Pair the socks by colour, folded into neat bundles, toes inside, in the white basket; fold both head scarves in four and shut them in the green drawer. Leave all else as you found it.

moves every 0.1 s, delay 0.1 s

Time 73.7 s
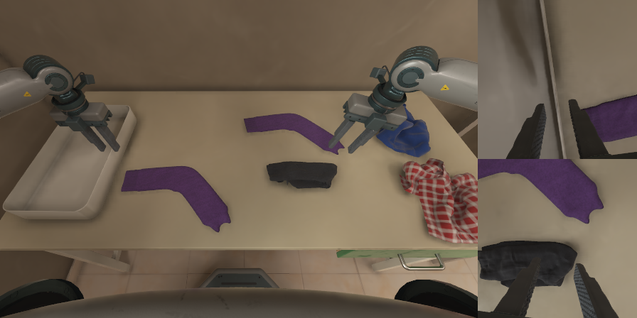C555 R577627348486599503597514479050e650557290 L393636355500600500600500500035e344564284 E500555

R523494524499512495500 L539481493
R523494524499512495500 L545485492
R520495521499510496500 L552490492
R515496517499507498500 L557496493499500500504
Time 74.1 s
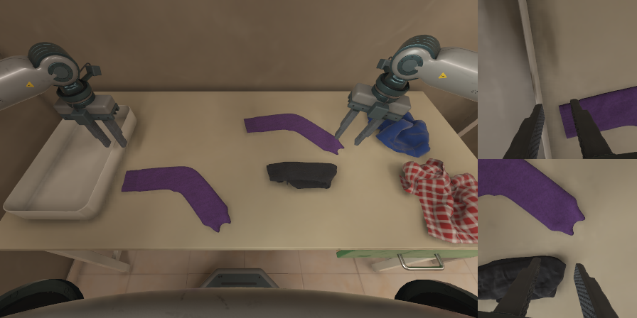C555 R583625355491600503594509468050e649556293 L402629353500600500600500500040e347562289 E500555

R512498513500506498500 L562500493
R511498512500505499500 L564502493500500500503
R510498511500505499500 L565502493
R510497511500504499500 L565502493e536507540
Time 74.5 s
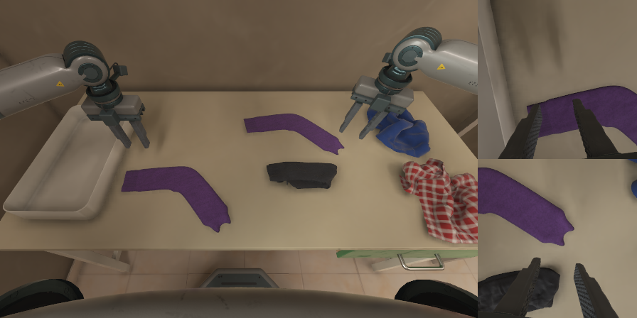C555 R589624361494600502591506459050e648556295 L422628351499600500600501500047e355565300 E500555

R509497511500504499500 L564502494
R509498511500504499500 L564502494500500499504
R509498512500505499500 L564502494
R509498511500505499500 L564503493
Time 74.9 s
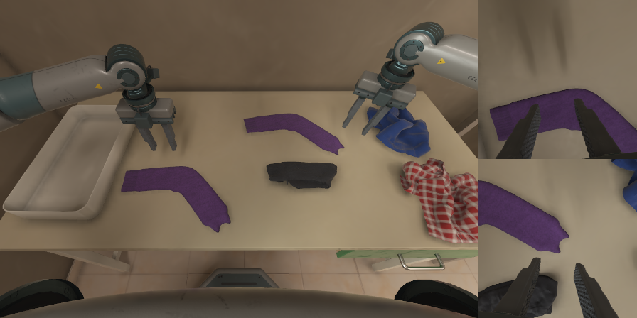C555 R592624365495600502589505455050e647555296 L443629349499600500600501500051e367567313 E500555

R509497511500505499500 L564503493
R509497511500505499500 L564503493500500500504
R509497511499505499500 L564502493
R509498511499504499500 L564502493
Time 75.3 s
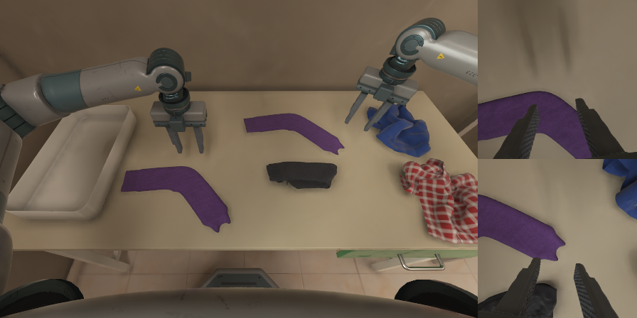C555 R595623369496600502586504450050e645555297 L464630347500600500600500500055e383570325 E500555

R509498511500504499500e493496510 L564502494
R509498511500504498500 L564502494500500499505
R509497511500505498500 L564502493
R509497511500505499500 L563502493
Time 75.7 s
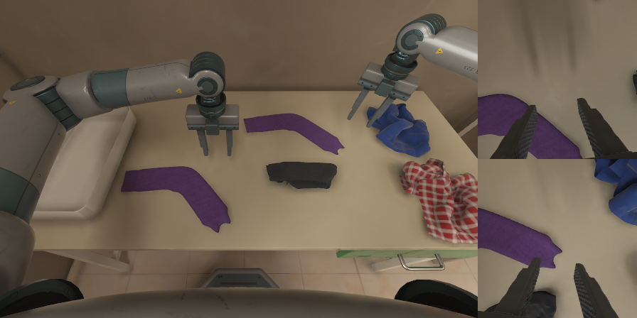C555 R598623373497600501584503446050e644554299 L482631346499600500600501500060e402572333 E500555

R509497511500505499500 L563502493
R509497511500505499500 L563502494500500499504
R508497511500505499500 L564502494
R508497511500504499500 L564502494
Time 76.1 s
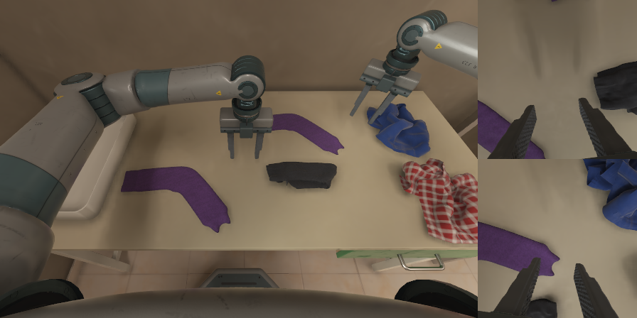C555 R601623376498600501581502441050e642554301 L503632344499600499600501500064e422574338 E500555

R508497511500504499500 L564502493
R508497511500504499500 L563503493
R506498508500504499500 L560509493
R504498505500503499500 L557515493501501499503
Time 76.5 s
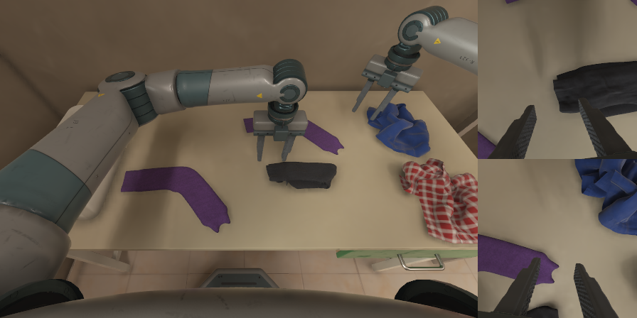C555 R604622380499600500578501437050e641554303 L524633342500600499600500500064e442574339 E500555

R502498503500502499500 L555521493
L552523493
R500499501500502500500 L539524495
R500499501 L523525497
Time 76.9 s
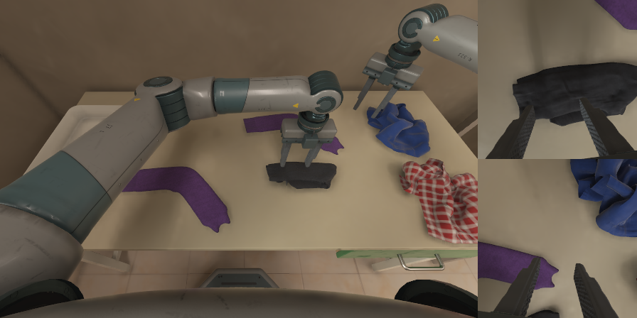C555 R605622383500600500576500435050e639554304 L545639340500600499600500499067e460576337 E500555

R500499501500502500500 L510526499
L504525499
R500498500 L502518499e505514495
hold
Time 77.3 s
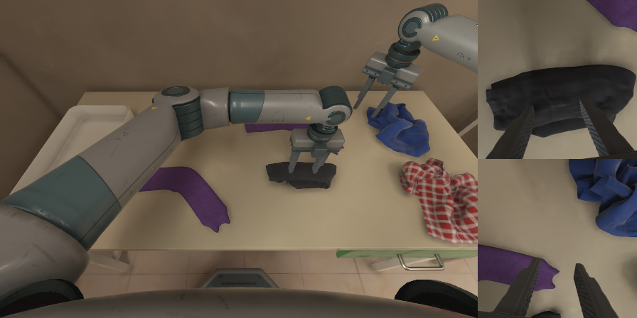C555 R605622383500600500575500433050e639554305 L551648340500600499600500499067e466580334 E500555

hold
hold
hold
hold
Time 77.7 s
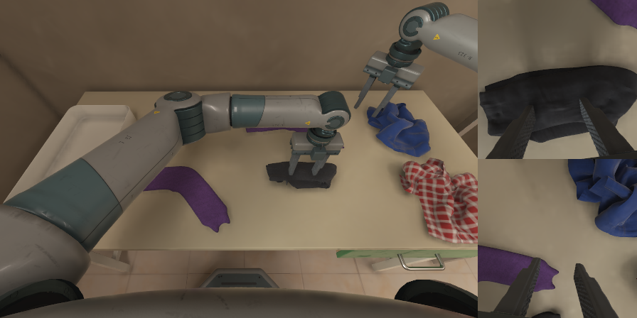C555 R606622383500600500574500433050e639553305 L552650340500600500600500499067e466581334 E500555

hold
hold
R498498498 L497499499
R497498498
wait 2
R499499499
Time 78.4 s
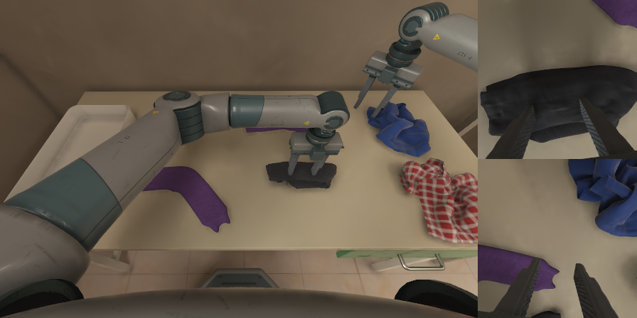C555 R605622383500600500574500433050e639553305 L551650340500600500600500499067e466582334 E500555

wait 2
L499500499
L499501499
L499503499
L499504499
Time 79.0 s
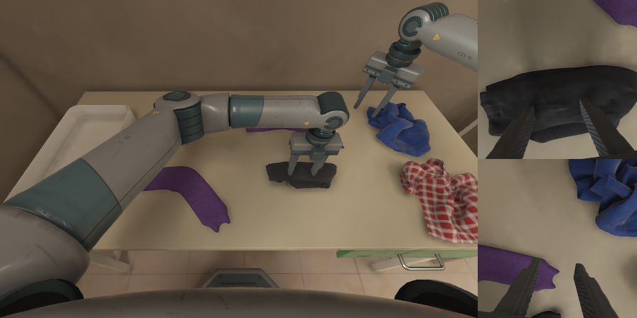C555 R605622383500600500574500433050e639553305 L551650340500600500600500499067e466582334 E500555

L499504499
L499504499500500500497
L499504499
L500504499
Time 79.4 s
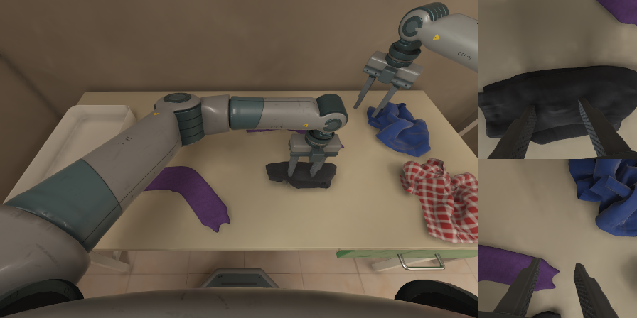C555 R605622383500600500574500433050e639553305 L551652340500600500600500499064e466582333 E500555

L500504499
L499504499
L499503499500500500492
hold
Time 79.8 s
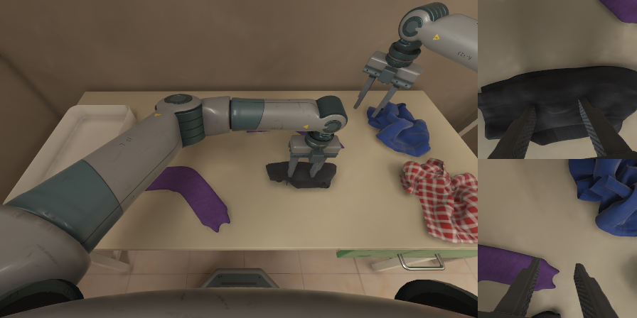C555 R605622383500600500574500433050e639553305 L551653340500600500600500499056e466583333 E500555

hold
hold
L499502499500500500491
hold
hold
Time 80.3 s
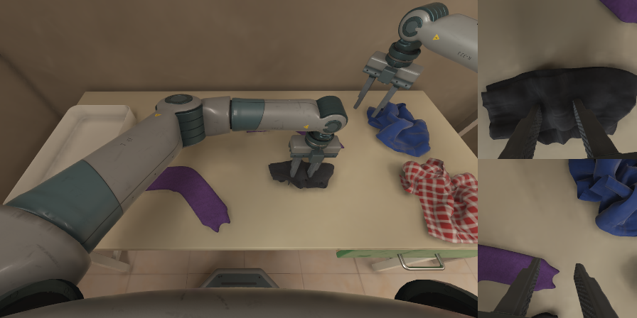C555 R605622383500600500574500433050e639554305 L551653340500600500600500499047e466583333 E500555

L499503499
L499503499500500500492
hold
hold
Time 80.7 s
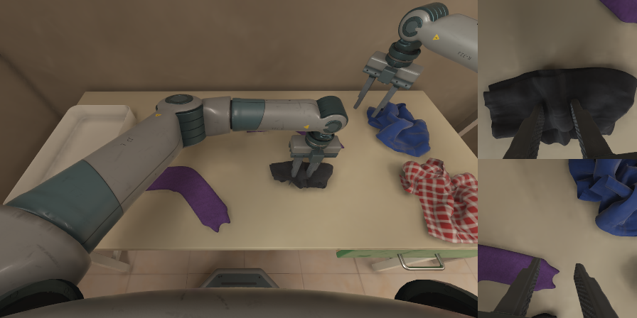C555 R605622383500600500574500433050e639554305 L551653340500600500600500499040e467583333 E500555

hold
L498502499500500499490
L498502499500500499490
hold
L499503499500500500503
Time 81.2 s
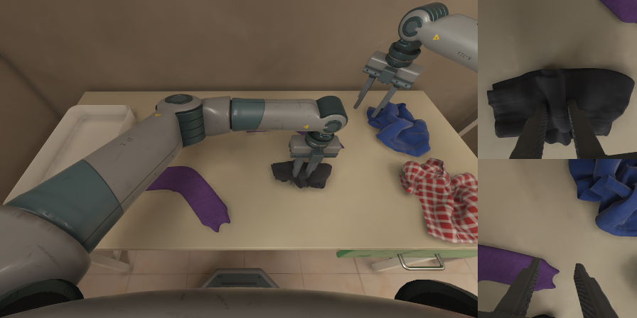C555 R605622383500600500574500433050e639554305 L551653340500600500600500499030e466583333 E500555

L499503499500500500493
hold
hold
hold
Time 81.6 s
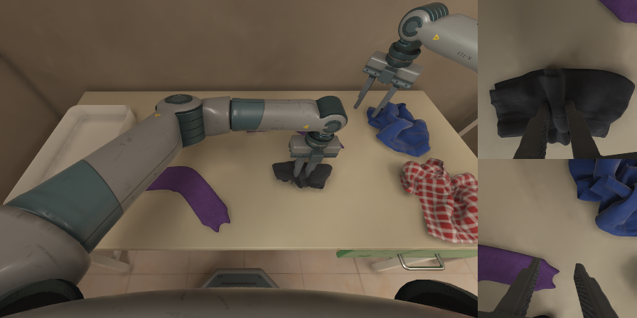C555 R605622383500600500574500433050e639554305 L551653340500600500600500499024e466583333 E500555

L499502499500500500490
L499503499500500500490
L498503499
hold
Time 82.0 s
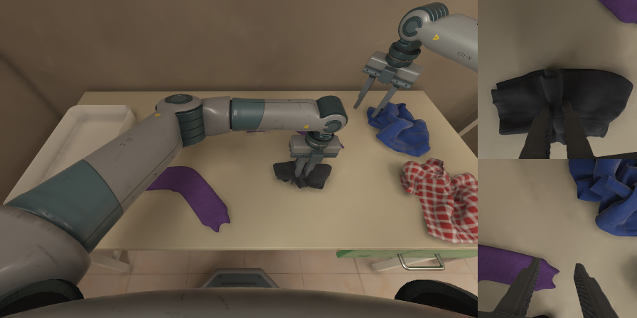C555 R605622383500600500574500433050e639554305 L551653340500600500600500499016e466583333 E500555

L498503499500499500492
hold
hold
L498503499
L498503499500500500494
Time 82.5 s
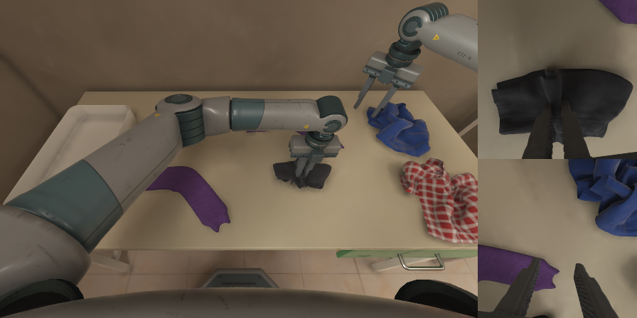C555 R605622383500600500574500433050e639554305 L551653340500600500600500500011e466583333 E500555

L498502499500500500494
L498503499500500500495
L498503499500500500495
L498503499500500500495
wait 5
L499495499
L498490499501501500500
L499485499
L499482499
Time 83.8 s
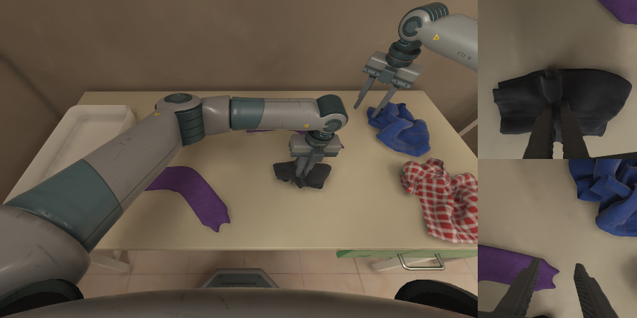C555 R605622383500600500574500433050e639553305 L551652340500600500600500500011e466582333 E500555

L498476499500499500500
L496471498500498501500
L495467499500496501500
L495466499500496500500
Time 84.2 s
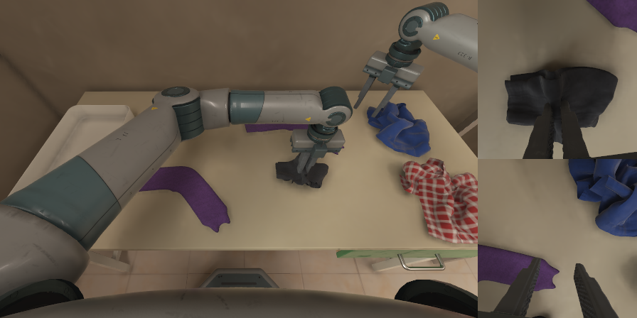C555 R605622383500600500574500433050e639553305 L551645340500600500600500500011e466579335 E500555

L495466499500496500500
L493466500500496500500
L485467502500493500500
L476468504500490500500
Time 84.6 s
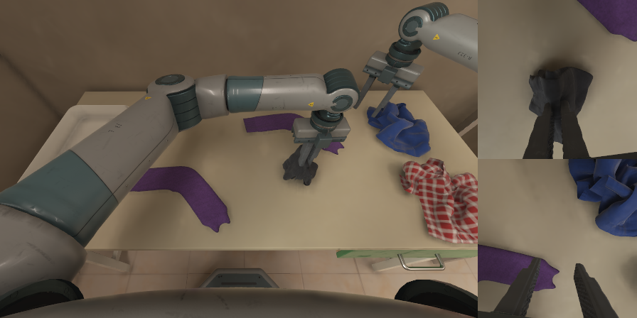C555 R605622383500600500574500433050e639553305 L549635340500600500600500504011e465573336 E500555

L469469506500489500500
L465470506500488500500e469476510
L465469507500488500500e468475509
L464470507500487500500e467475508
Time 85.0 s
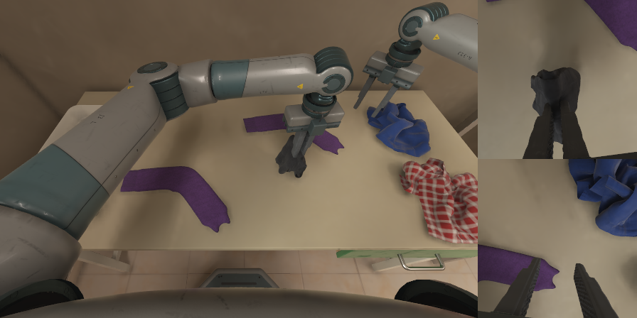C555 R605622383500600500574500433050e639553305 L543626341500600501599500514011e457567339 E500555

L465470507499487500500e469477506
L464471507499487500500e467470505
L460476507499486500500e462472504
L455483508500485500500e457482502
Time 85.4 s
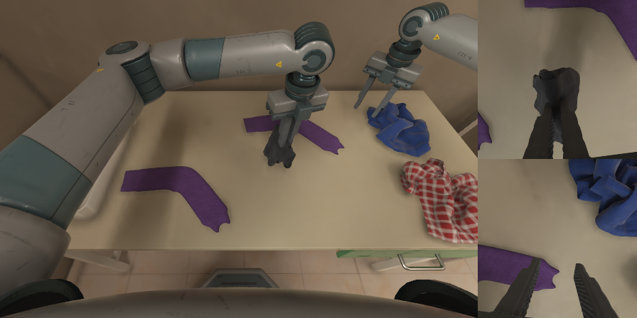C555 R606622383500600500574500433050e639553305 L531616344500600500596500527010e446558342 E500555

L451489508500484500500e456492500
L449490509500484500500
L449491509500484501500
L449491509500485501500
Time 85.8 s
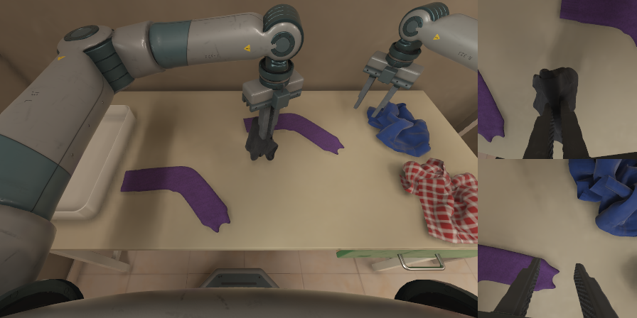C555 R606622383500600500574500433050e639553305 L516611347500600500589499545010e431553342 E500555

L449491509500484501500
L452492509500485500500
L464494506500489500500
hold
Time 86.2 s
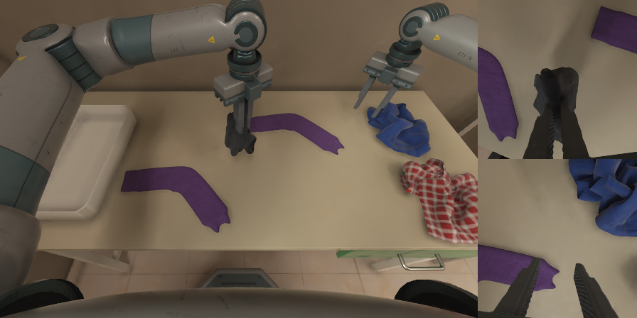C555 R606622383500600500574500433050e639554305 L500608351500600500581500559010e416552340 E500555

hold
hold
L499499499500499500500
hold
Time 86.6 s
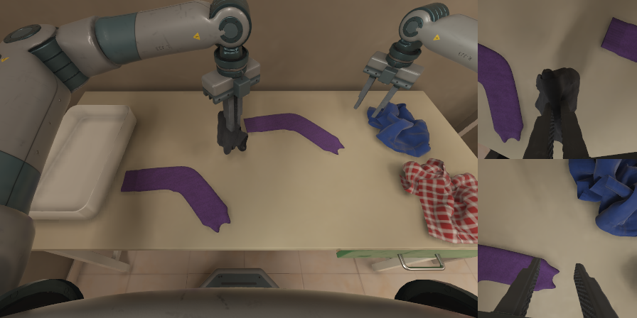C555 R606622383500600500574500433050e640554304 L495607352500600500578500563010e412552339 E500555

R498498499
L499499499500499500500
L499499499
hold
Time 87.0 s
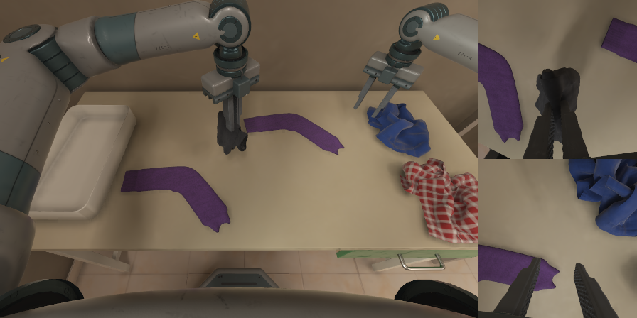C555 R606622383500600500574500433050e640554305 L495607352500600500577500563010e412552339 E500555

hold
hold
hold
hold
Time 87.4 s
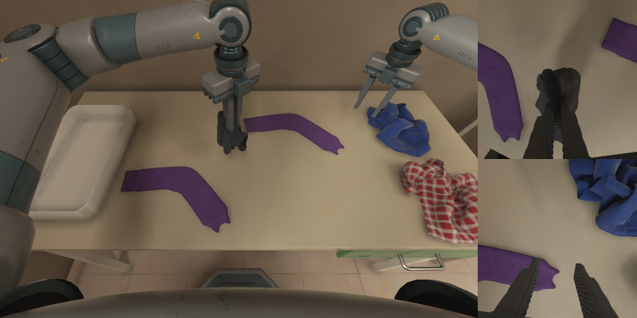C555 R606622383500600500574500433050e639554305 L495607352500600500577500563010e412552339 E500555

hold
hold
hold
hold
